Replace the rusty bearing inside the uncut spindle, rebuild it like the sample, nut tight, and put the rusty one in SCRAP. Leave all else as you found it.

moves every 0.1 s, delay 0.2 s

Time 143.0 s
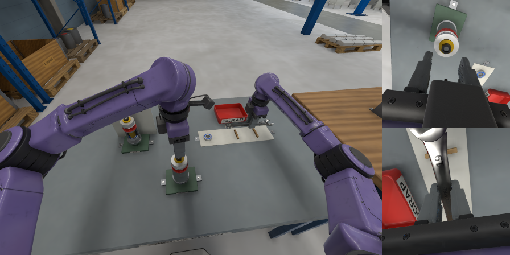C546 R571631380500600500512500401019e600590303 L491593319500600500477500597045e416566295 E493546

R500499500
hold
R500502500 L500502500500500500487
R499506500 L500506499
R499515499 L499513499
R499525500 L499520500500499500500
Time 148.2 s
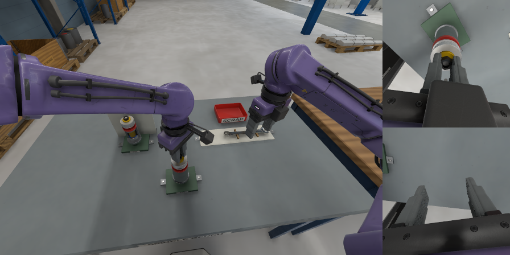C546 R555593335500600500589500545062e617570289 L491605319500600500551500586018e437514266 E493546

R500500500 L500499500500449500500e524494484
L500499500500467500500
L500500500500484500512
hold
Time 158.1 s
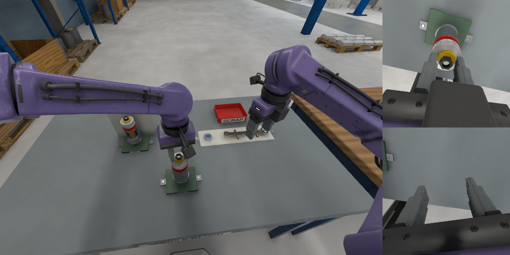C546 R555593334500600500588500547062e617570289 L491605319500600500599500512030e428519272 E493546

L500500500500570500500
L500500499500569500500e481530519
L500500500500569500500
L500500499500569500500e486530516
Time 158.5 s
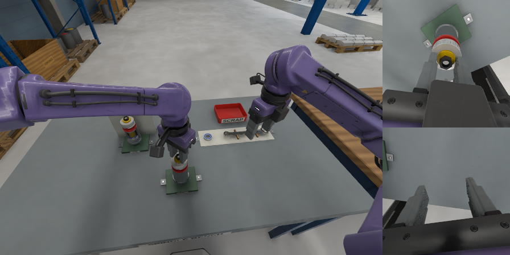C546 R555593334500600500588500547062e617570289 L491605319500600500576500435030e420528279 E493546

L500500500500570500500
L500501500500570500500e488531514
L500500500500570500500
L500500500500569500500e493531513
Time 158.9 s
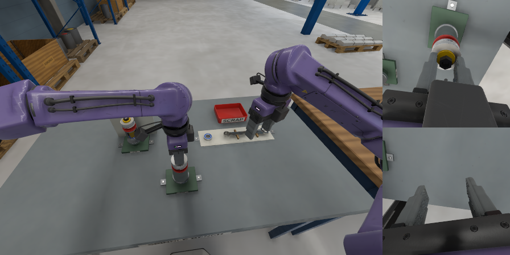C546 R555593334500600500588500547062e617570289 L491605319500600500505500400030e415538285 E493546

L500500500500569500500
L500500500500569500500e495532511
L500501500500569500500
L500500500500570500500e499532510
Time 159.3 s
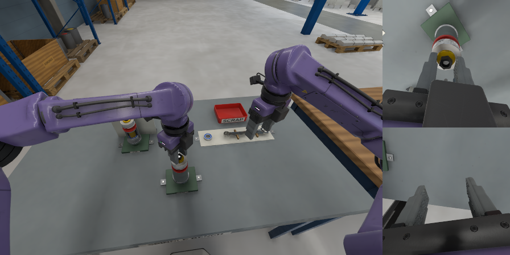C546 R555593334500600500588500547062e617570289 L491605319500600500430500428030e412548289 E493546

L500500500500570500500
L500500500500570500500e501532508
L500501499501569500500
L500501499500569500500e503532506
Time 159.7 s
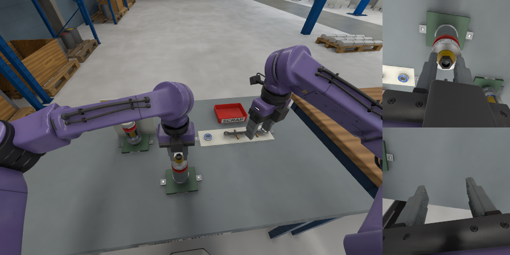C546 R555593334500600500588500547062e617570289 L491605319500600500400500503030e412559292 E493546

L500500500500569500500
L500500500500566500500
L500500500500558500500e506525504
L500500499500543500500
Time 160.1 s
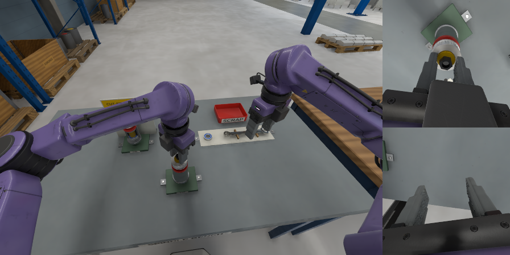C546 R555593334500600500588500547062e617570289 L491605319500600500433500575030e413569295 E493546

L500500500500524500500
L500500500
hold
hold
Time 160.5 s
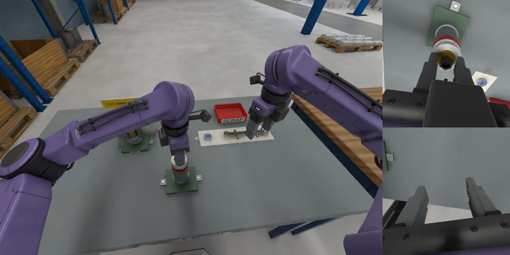C546 R555593334500600500588500547062e617570289 L491605319500600500475500597030e414576296 E493546

L500500500500500500470
hold
hold
hold
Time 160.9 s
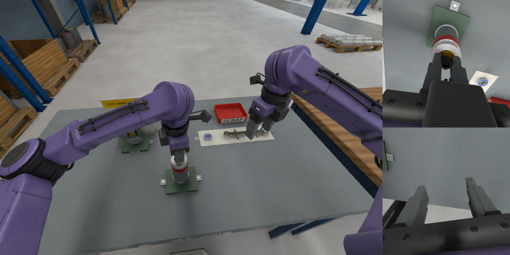C546 R555593334500600500588500547062e617570289 L491605319500600500476500597018e415576296 E493546

L500500500500497500500
L500500500500485500500
L500500500500469500500
L500500500500452500500e494479497
L500500500500440500500
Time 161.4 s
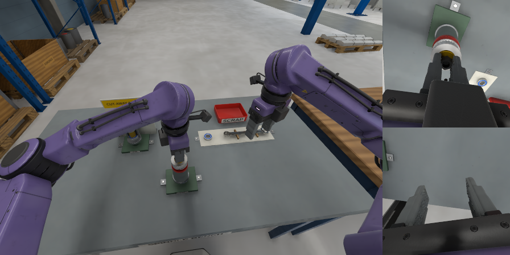C546 R555593334500600500588500547062e617570289 L491605319500600500472500596018e414575296 E493546

L500500500500433500500e494473495
L500500500500431500500
L500500500500430500500e497472494
L500500500500430500500
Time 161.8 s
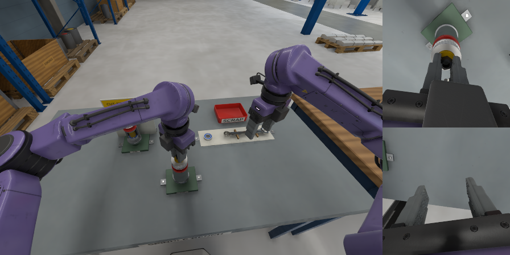C546 R555593334500600500588500547062e617570289 L491605319500600500420500561018e413567294 E493546

L500500500500430500500e499471492
L500500500500431500500
L500500500500431500500e501472491
L500500500500430500500
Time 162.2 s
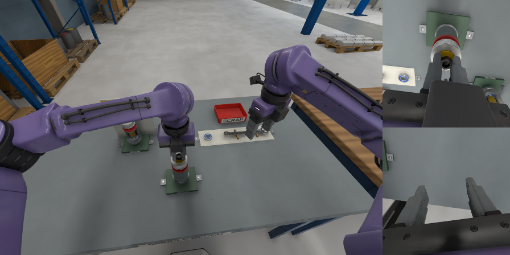C546 R555593334500600500588500547062e617570289 L491605319500600500401500483018e412557292 E493546

L500500500500430500500e504471489
L500500500500430500500
L500500500500431500500e507471487
L500500500500431500500
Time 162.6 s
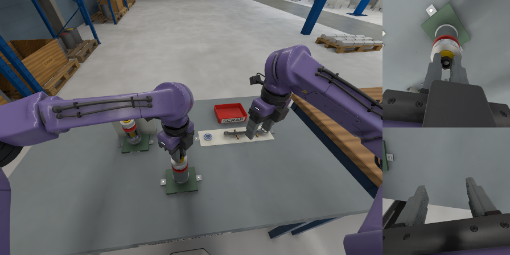C546 R555593334500600500588500547062e618570289 L491605319500600500445500416018e413547289 E493546

L500500500500430500500e510472486
L500500500500430500500
L500500500500430500500e513473485
L500500500500431500500
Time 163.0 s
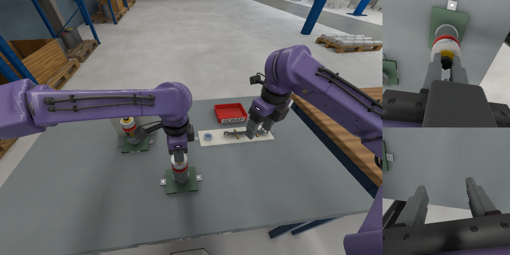C546 R555593334500600500588500547062e617570289 L491605319500600500524500403018e416536284 E493546

L500500500500431500500e517473483
L500500500500431500500
L500500500500430500500e521475480
L500500500500430500500
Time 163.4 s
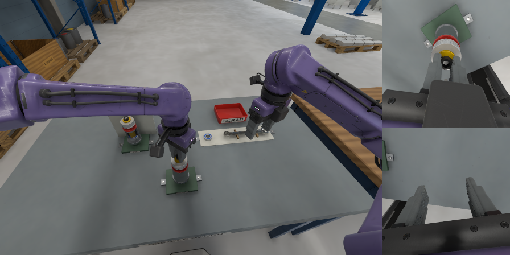C546 R555593334500600500588500547062e617570289 L491605319500600500587500451018e421527278 E493546

L500500500500430500500
L500500500500431500500e528479478
L500500500500431500500
L500500500500431500500e529484478
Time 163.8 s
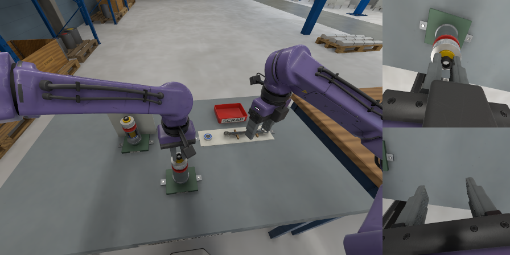C546 R555593334500600500588500547062e618570289 L491605319500600500595500531018e429518271 E493546

L500500500500430500500
L500500500500431500500e532489478
L500500500500438500500
L500500500500449500500
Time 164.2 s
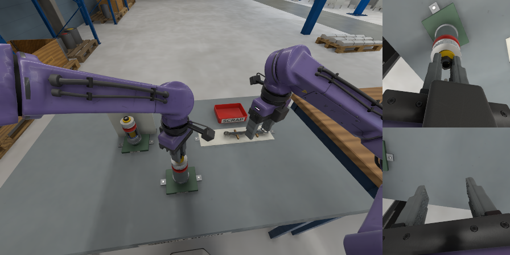C546 R555593334500600500588500547062e617570289 L491605319500600500542500591018e440512264 E493546

L500500500500468500500
L500500500500484500512
hold
hold
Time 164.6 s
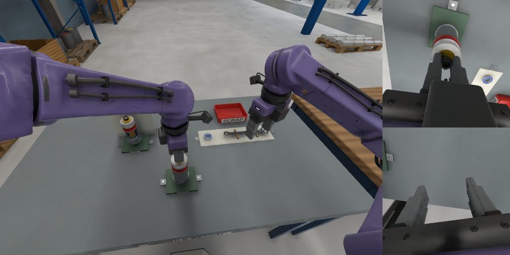C546 R555593334500600500588500547062e617570289 L491604319500600500479500598018e449510258 E493546

hold
L500500500500503500500
L500500500500515500500
L500500500500531500500e483503510
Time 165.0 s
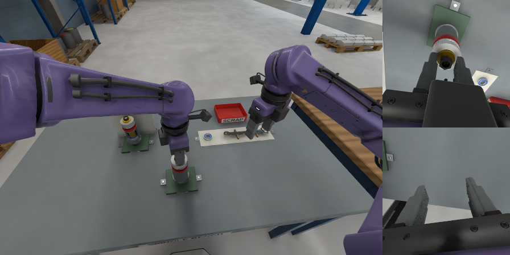C546 R555593334500600500588500547062e617570289 L491605319500600500475500597030e450510257 E493546

L499500500500548500500
L499500500500560500500e468508520
L499500500500567500500
L500500500500569500500e466514524
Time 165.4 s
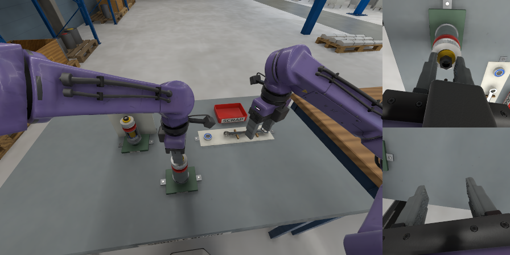C546 R555593334500600500588500547062e617570289 L491604319500600500513500599030e445511260 E493546

L500500500500569500500
L500500500500569500500e468519523
L500500500500570500500
L500500500500570500500e472524522
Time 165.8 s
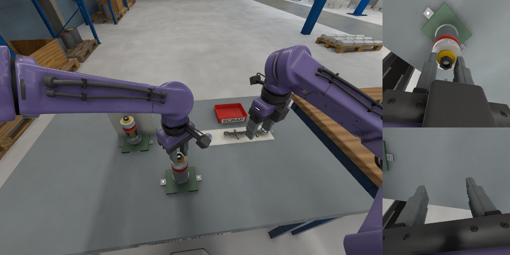C546 R555593334500600500588500547062e617570289 L491605319500600500581500559030e434515268 E493546

L500500500500569500500
L500500500500569500500e476527521
L500500500500569500500
L500500500500570500500e480529519
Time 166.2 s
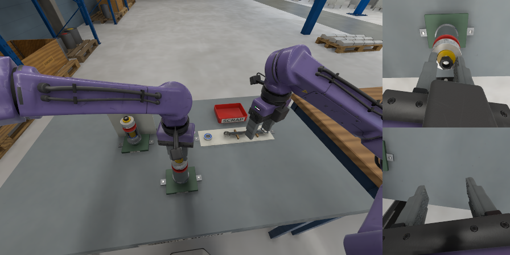C546 R555593334500600500588500547062e618570289 L491604319500600500598500481030e425522275 E493546

L500500500500570500500
L500500499500569500500e484530517
L500500500500569500500
L500500499500569500500e488531515
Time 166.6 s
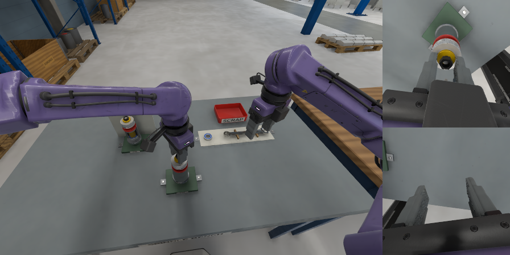C546 R555593334500600500588500547062e617570289 L491604319500600500553500415030e418532281 E493546

L500500500500570500500
L500500500500570500500e492531513
L500500500500570500500
L500501500500569500500e495531512
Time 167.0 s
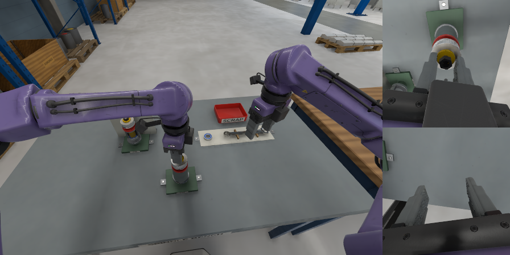C546 R555593334500600500588500547062e617570289 L491604319500600500474500403030e414542287 E493546

L500501500500569500500
L500501500500569500500e498532510
L500500500500570500500
L500500499500570500500e500532508
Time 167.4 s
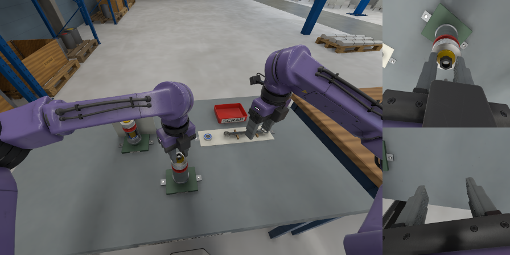C546 R555593334500600500588500547062e617570289 L491605319500600500412500453030e412552291 E493546

L500500500500570500500
L500500499500569500500e503532507
L500500500500569500500
L500500500500568500500
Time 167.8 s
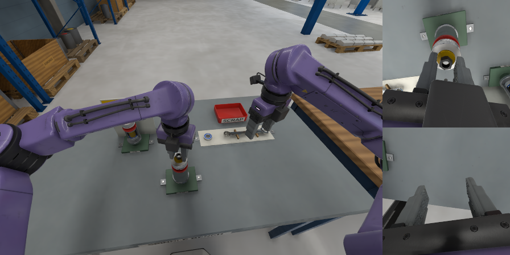C546 R555593334500600500588500547062e617570289 L491604319500600500406500533030e412562293 E493546

L500500500500562500500e505528504
L500500500500552500500
L500500500500533500500
L500500500500516500500
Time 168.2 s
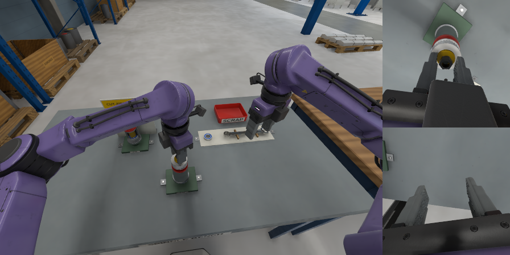C546 R555593334500600500588500547062e617570289 L491604319500600500456500590030e414572295 E493546

hold
hold
hold
L500500500500500500470
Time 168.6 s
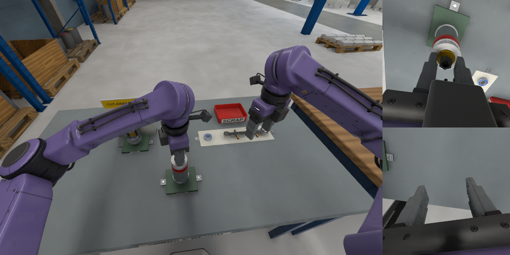C546 R555593334500600500588500547062e617570289 L491605319500600500476500597030e415576296 E493546

hold
hold
hold
L500500500500492500500
L500500500500477500500
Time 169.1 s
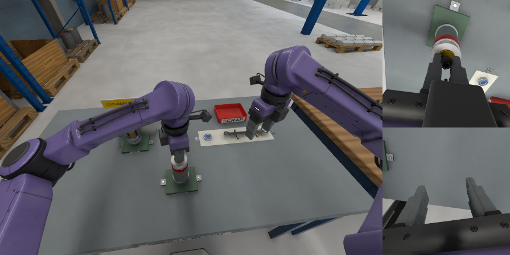C546 R555593334500600500588500547062e617570289 L491605319500600500476500597018e415576296 E493546

L500500500500460500500e496482498
L500500500500445500500
L500500500500436500500e495474496
L500500500500432500500
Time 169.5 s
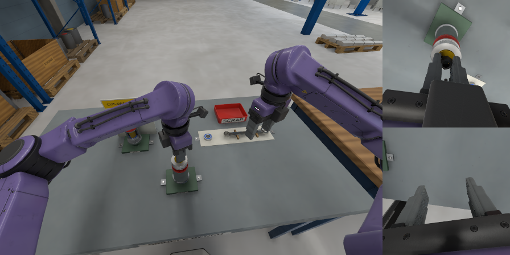C546 R555593334500600500588500547062e618570289 L491605319500600500449500586018e414573296 E493546

L500499500500431500500e496471494
L500499500500430500500
L500499500500430500500e498470492
L500499500500430500500
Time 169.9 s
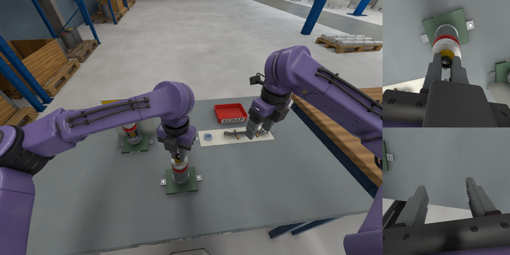C546 R555593334500600500588500547062e618570289 L491605319500600500403500524018e412564294 E493546

L500499500500430500500e501471491
L500499500500430500500
L500499500500431500500e504470489
L500499500500431500500
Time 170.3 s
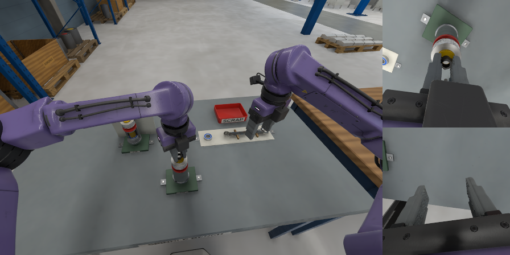C546 R555593334500600500588500547062e617570289 L491604319500600500417500445018e412553291 E493546

L500499500500431500500e507471488
L500499500500430500500
L500499500500430500500e510472487
L500498500500430500500
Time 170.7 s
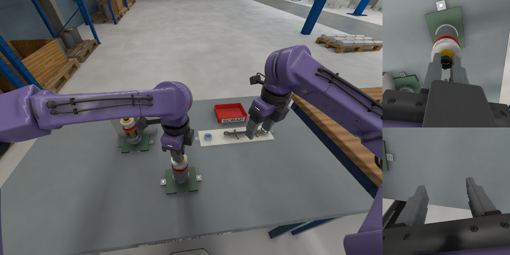C546 R555593334500600500588500547062e617570289 L491604319500600500483500401018e414542287 E493546

L500498500499430500500e513472484
L500498500499431500500
L500498500500431500500e517473482
L500498500500431500500
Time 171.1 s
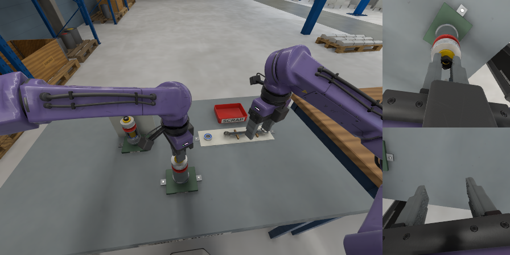C546 R555593334500600500588500547062e617570289 L491604319500600500561500421018e417532282 E493546

L500498500500430500500e520474480
L500498500500430500500
L500498500500430500500e524476479
L500498500500430500500
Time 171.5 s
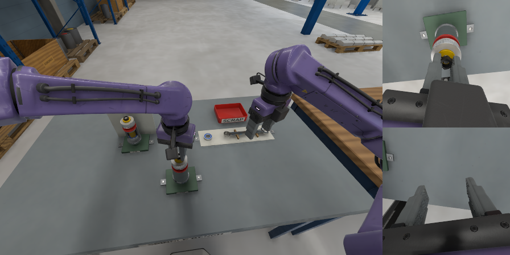C546 R555593334500600500588500547062e617570289 L491604319500600500600500490018e424523275 E493546

L500498500500430500500
L500498500500431500500e530482476
L500497500500431500500
L500497500500431501500e531488477
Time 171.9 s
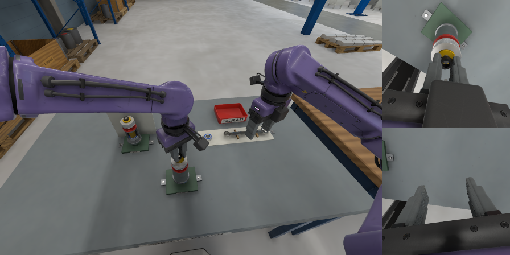C546 R555593334500600500588500547062e618570289 L491604319500600500575500567018e433515268 E493546

L500497500500435501500
L499497500500442500500
L499500500500458500500
L499501500500476500500
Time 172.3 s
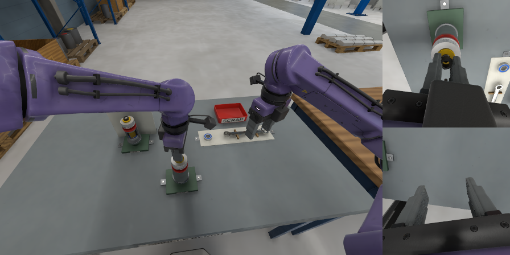C546 R555593334500600500588500547062e617570289 L491603319500600500505500600018e444511260 E493546

hold
L500500500500498500500
hold
hold
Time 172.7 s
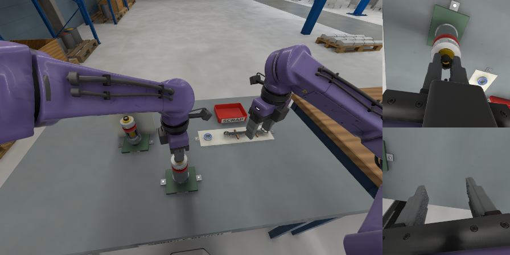C546 R555593334500600500588500547062e617570289 L491603319500600500475500597018e450510257 E493546

hold
L499494499
L499488499
L499483500
L500483500
L500488500
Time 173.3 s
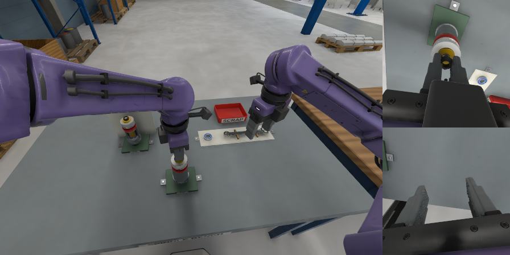C546 R555593334500600500588500547062e617570289 L491602319500600500475500597018e449509256 E493546

hold
L500498500
hold
hold
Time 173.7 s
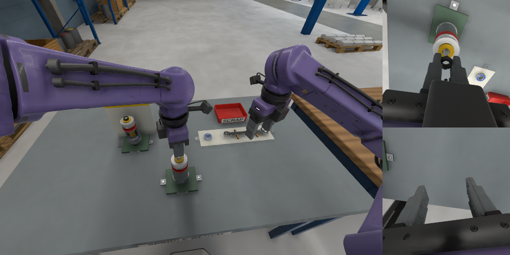C546 R555593334500600500588500547062e617570289 L491597319500600500476500597018e449508255 E493546

L495500499500502500500e493499501
L489500498500506500500e488498501
L479500497500512500500e478497499
L469500496500517500500e471497497
L461499495500521500500
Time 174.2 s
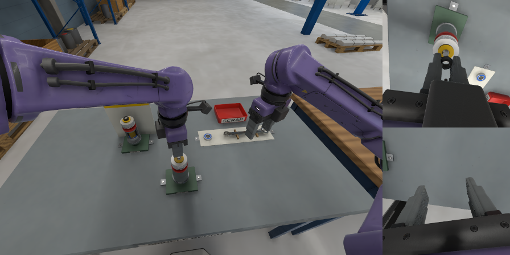C546 R555593334500600500588500547062e617570289 L490597319500600500478500597018e447508255 E493546

L457500495500523500500
L457500494500524501500
L457500494500524501500e458503494
L457501494500524501500e449509496
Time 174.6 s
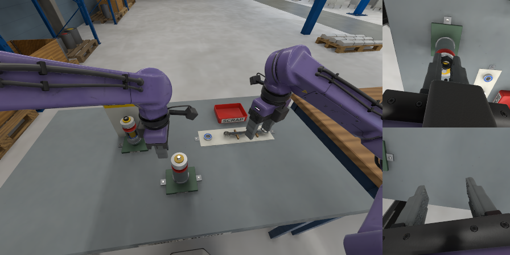C546 R555593334500600500588500547062e617570289 L478597317501600500500500600018e436507253 E493546

L457503494499524500500e440516500
L457512495499523500500e440522503
L459522496500522500500e449523504
L468540497500518501500e465521510
